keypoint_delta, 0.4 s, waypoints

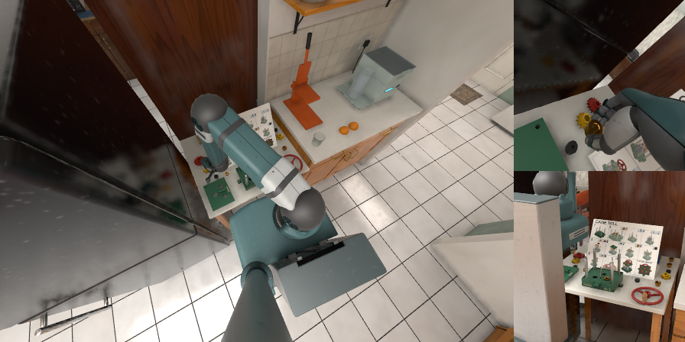R -269 885 442, -4 100 3, -74 -5 67, 24, tips 15 26 124, 24 65 126, 6 65 125. Base. Camera 1006, 0 90 44, 100 0 0

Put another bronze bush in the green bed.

R629419489486499501517501489t502514496i498491498m500494498 B500500500
